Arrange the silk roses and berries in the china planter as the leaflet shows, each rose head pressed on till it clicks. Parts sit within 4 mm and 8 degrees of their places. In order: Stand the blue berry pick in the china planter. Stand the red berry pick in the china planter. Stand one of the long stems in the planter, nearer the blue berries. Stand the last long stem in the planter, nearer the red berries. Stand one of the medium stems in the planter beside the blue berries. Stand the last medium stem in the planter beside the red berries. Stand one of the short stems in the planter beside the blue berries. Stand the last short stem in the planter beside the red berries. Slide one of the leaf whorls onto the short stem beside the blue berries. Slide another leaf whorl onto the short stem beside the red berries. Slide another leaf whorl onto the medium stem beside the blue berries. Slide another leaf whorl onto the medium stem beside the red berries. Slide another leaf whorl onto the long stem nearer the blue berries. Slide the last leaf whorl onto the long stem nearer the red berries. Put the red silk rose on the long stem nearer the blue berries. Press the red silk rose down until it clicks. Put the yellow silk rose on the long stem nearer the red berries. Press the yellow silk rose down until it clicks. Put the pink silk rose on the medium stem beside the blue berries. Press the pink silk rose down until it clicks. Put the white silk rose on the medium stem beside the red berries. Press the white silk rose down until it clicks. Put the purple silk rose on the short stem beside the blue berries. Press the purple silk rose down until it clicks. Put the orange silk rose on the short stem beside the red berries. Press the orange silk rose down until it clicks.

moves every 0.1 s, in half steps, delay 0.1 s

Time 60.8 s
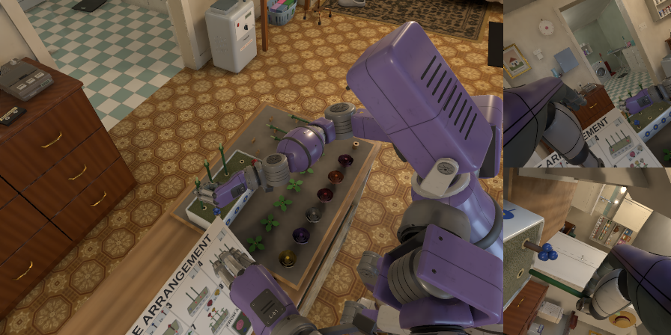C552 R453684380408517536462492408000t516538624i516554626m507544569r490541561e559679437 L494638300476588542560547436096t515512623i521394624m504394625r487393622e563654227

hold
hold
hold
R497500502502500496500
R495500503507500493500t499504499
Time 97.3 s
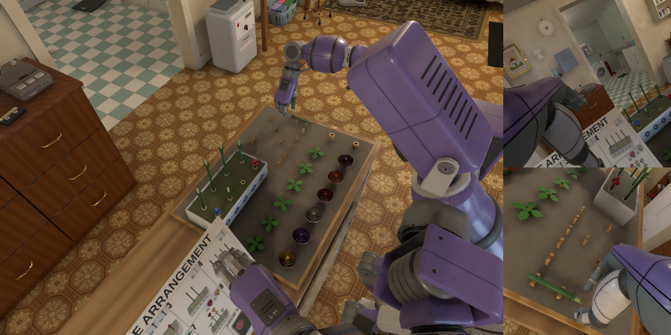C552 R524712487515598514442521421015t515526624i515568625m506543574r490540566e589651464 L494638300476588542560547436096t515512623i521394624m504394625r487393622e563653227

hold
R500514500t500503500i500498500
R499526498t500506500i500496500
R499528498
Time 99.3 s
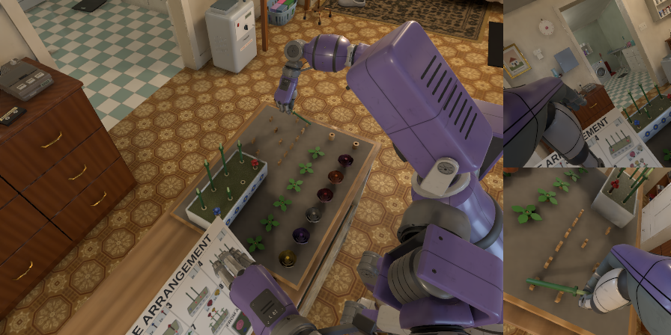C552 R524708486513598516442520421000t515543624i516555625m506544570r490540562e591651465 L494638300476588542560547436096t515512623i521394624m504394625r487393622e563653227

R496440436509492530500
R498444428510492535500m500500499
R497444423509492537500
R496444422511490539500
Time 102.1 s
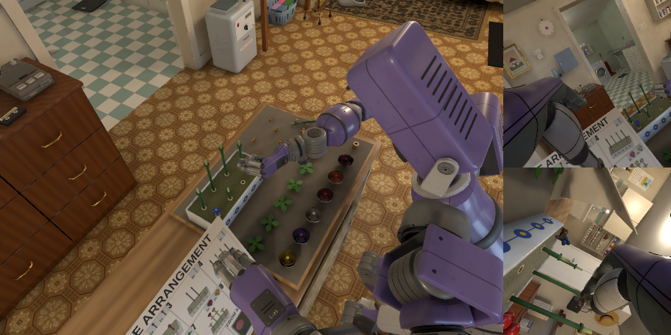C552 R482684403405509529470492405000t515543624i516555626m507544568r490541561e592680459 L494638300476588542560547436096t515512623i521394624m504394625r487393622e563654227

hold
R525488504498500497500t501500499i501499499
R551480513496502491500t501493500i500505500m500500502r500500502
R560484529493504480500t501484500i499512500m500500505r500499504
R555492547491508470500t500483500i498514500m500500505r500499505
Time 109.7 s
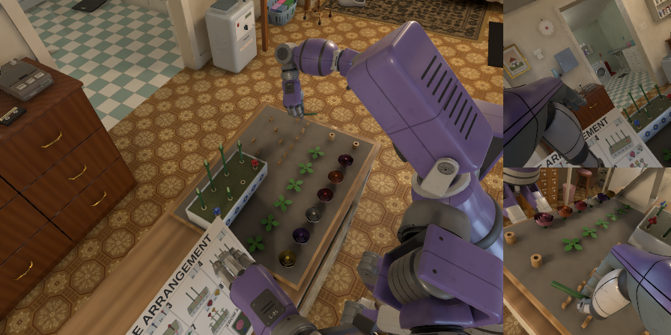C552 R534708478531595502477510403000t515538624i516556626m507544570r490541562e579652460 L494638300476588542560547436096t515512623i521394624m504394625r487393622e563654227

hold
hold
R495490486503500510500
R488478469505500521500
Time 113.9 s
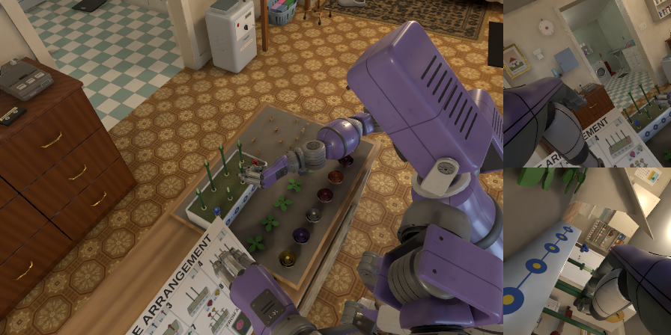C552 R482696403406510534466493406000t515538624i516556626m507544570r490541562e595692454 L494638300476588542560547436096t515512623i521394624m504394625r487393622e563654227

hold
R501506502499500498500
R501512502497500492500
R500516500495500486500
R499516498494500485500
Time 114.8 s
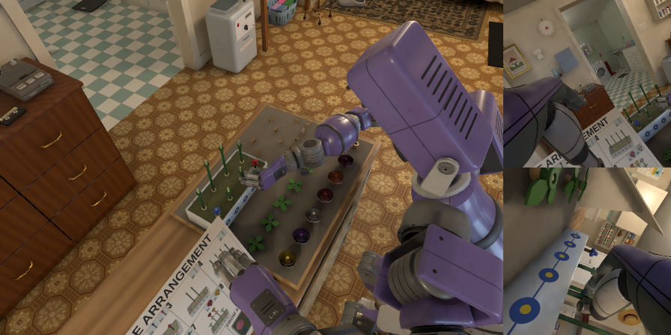C552 R482702404409527533464493407000t515538624i516556626m507544570r490541562e592685456 L494638300476588542560547436096t515512623i521394624m504394625r487393622e563654227

R500514500495500489500
R500510500497500492500
R500508500
hold
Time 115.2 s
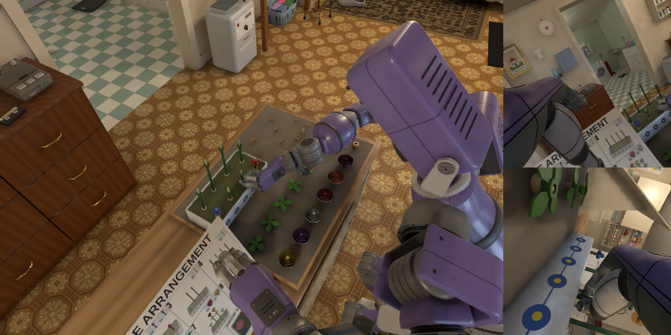C552 R482705404412534532464493407000t515538624i516556626m507544570r490541562e590683457 L494638300476588542560547436096t515512623i521394624m504394625r487393622e563654227

hold
hold
Rt500502500i500497499
R502498499t499500500i500499500
Rt500499500i500501500
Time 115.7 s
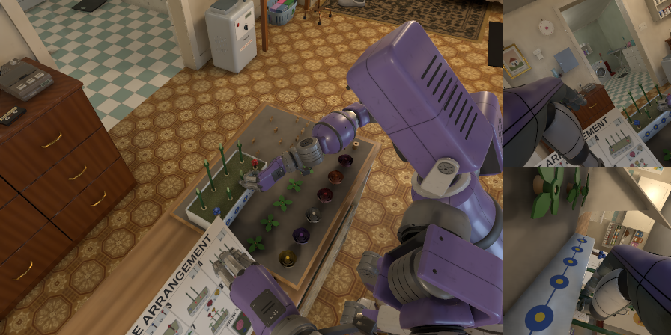C552 R482705404412534532464493407000t515537624i516556626m507544570r490541562e590683457 L494638300476588542560547436096t515512623i521394624m504394625r487393622e563654227

R502498499t500499500i500502500
R506494498t501498500i500503500
R512490496t501497500i500503500
R510492497t500492500i499509500m500500502r500500502
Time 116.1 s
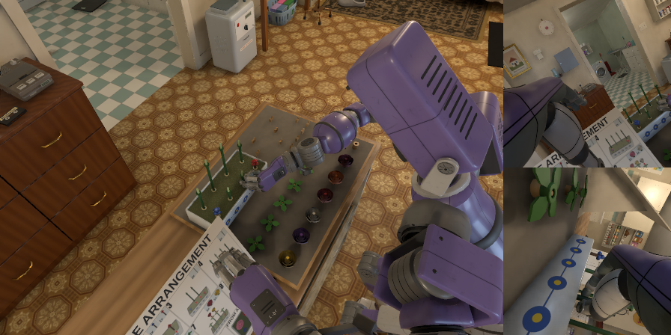C552 R483704403412534532464493407000t515536625i516558626m507544570r490541562e591683457 L494638300476588542560547436096t515512623i521394624m504394625r487393622e563654227

Rt500490500i499511500r500499503
Rm500500502
Rt500495500i500504500m500500502r500500502
Rr500500501
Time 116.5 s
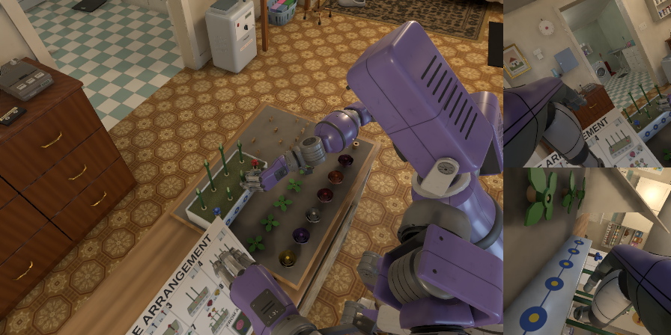C552 R484703403412534532464493407015t515526625i515569626m507544572r490540565e591682458 L494638300476588542560547436096t515512623i521394624m504394625r487393622e563654227

R500496500i500500499m500500502r500500501 L500496500e504492499
R500486500e500490500 L500486500e513474498
R500472500e504482495 L502474499e519456496
R500458500e506474491 L502462499e519444496
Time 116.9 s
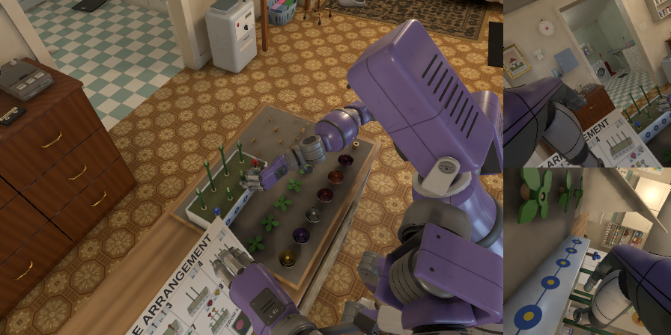C552 R484701403412534532464493407016t515525625i515569625m507544574r490540566e591681458 L494636300476588542560547436096t515512623i521394624m504394625r487393622e564651226

R500448500e504464492 L502450499501500502500e515438497
R498444501501500502500e504460495 L502442499e508440497
R498450501e504460495 L500448500e503446498
R500450500e504458495 L500452500e503448498
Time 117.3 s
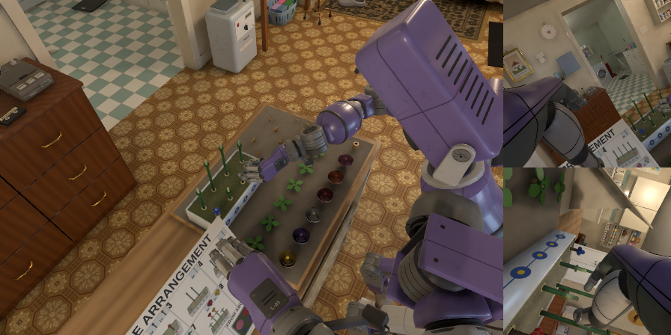C552 R484690403411533532464493407016t515525625i515569625m507544574r490540566e592674456 L494625299476587542560548436096t515512623i521394624m504394625r487393622e567639226

R500456500e504460495 L500458500e508452497
R500458500e503462493 L502458499e505454497
R499460498e504462492 L502462499e507456495
R499454498e506458491 L500456500501500502500e507452495
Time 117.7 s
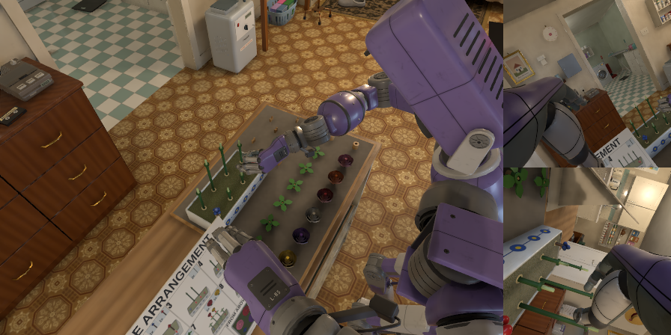C552 R483679403411533532464493407016t515525625i515569625m507544574r490540566e593664455 L495614299476587542560548436096t515512623i521394624m504394625r487393622e568626225

R500456500e507456493 L500456500e507448495
R501456502e507454493 L500456500e504448495
R502458499e507454490 L500458500e504448495
R502462499e509456489 L500460500e505444494
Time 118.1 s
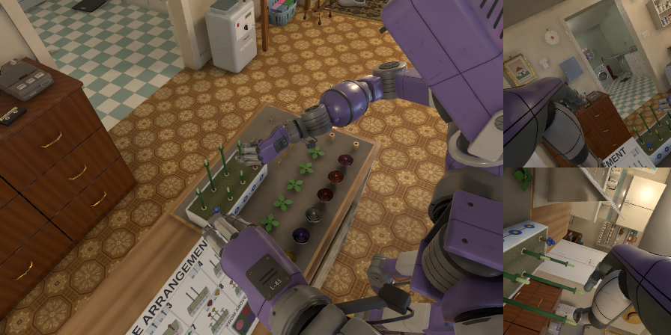C552 R484670403411533532464493407016t515525625i515569625m507544574r490540566e594656454 L495606299475587543560548436096t515512623i521394624m504394625r487393622e568618224

R500470500e510458486 L498466501e508444494
R500482500499500498500e510466483 L497478502499500498500e510448493
R500500500e508486487 L495496503e507466495
R502508499499500498500 L497504502499500498500
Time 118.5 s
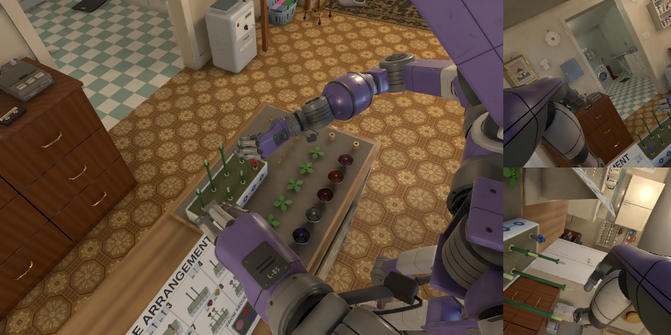C552 R484665403412534532464493407016t515525625i515569625m507544574r490540566e596648451 L494600300476587542560548436096t515512623i521394624m504394625r487393622e570606223

hold
hold
hold
R508516484493510490500t500498500i500502500
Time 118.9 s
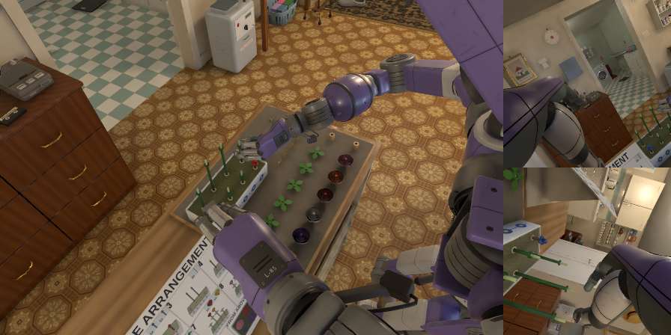C552 R484666403412535532464493407016t515525625i515569625m507544574r490540566e597648450 L494601300477588542560547436096t515512623i521394624m504394625r487393622e570604223

R517536466485518479500t500492500i500507500
R521546453481522474500t500490500i500510500
R522546455483524473500
R522548455483524473500
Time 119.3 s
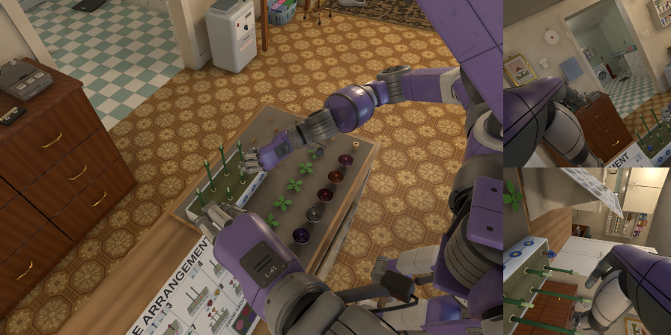C552 R488675396423551538451490414028t515517625i515577625m507544574r490540566e595654445 L494601300477588542560547436096t515512623i521394624m504394625r487393622e570604223

R520548456483522473500
R522550455481522474500
R522548458481524474500
R520548459483524473500
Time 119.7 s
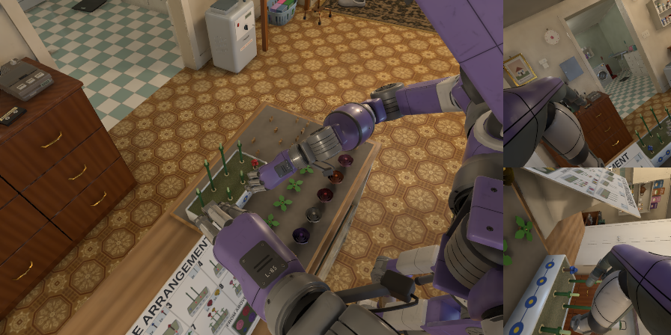C552 R493686387441569541435490424031t515515625i515579625m507544574r490540566e591662436 L494600300477588542560547436096t515512623i521394624m504394625r487393622e570604223

R520550456483524473500
R520552456481522474500
R519550462481522474500
R516554467484520477500
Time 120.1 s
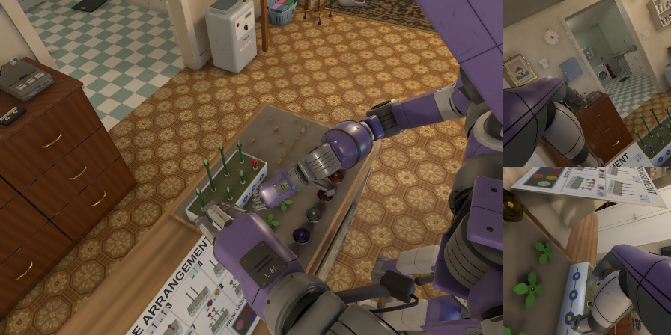C552 R498698378463584539422495438031t515515625i515579625m507544574r490540566e588669426 L494600300477588542560547436096t515512623i521394624m504394625r487393622e570604223

R512558472486516480500
R508558484492510489500
R504554492e507510490
R502532496
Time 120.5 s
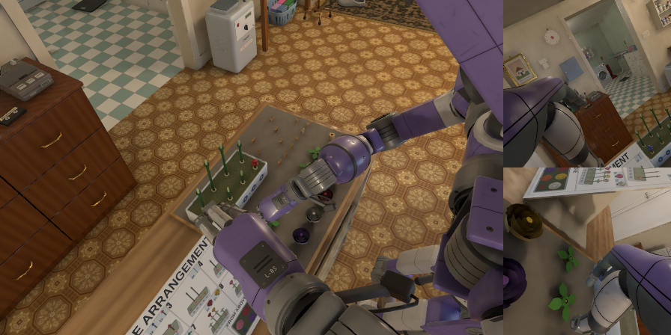C552 R501710373478591535415500447031t515515625i515579625m507544574r490540566e588674418 L494600300477588542560547436096t515512623i521394624m504394625r487393622e570604223

hold
R500500500
hold
R500502500t500504500i500498500
R501514502t500510500i500492500
R501526502500498500500t500512500i500488500
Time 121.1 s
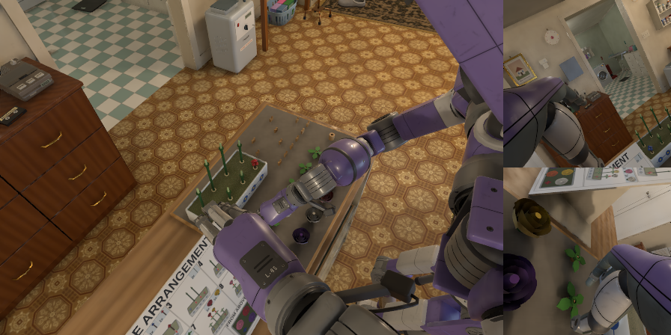C552 R501713373477591535416500446029t515516625i515578625m507544574r490540566e589674418 L494600300477588542560547436096t515512623i521394624m504394625r487393622e570605223

R501526502t500502500i500499500
R500520500t500503499i500498500m500500498r500500499
Rt500502500i500497500m499500500r500500501
Ri500496500m500500499r500500499
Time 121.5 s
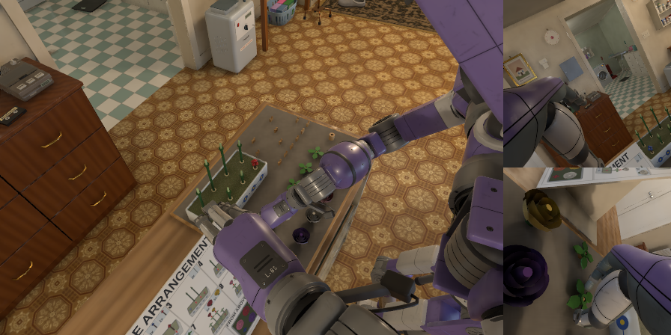C552 R501718373477591535416500446019t515524624i515572625m507544573r490540565e590675417 L494600300477588542560547436096t515512623i521394624m504394625r487393622e570605223

Rt500502500m500500499r500500499
R500500500t500501500i500497500m500500501r500500501
Rt500503499m499500500r500501500
Rm500500499r500500499
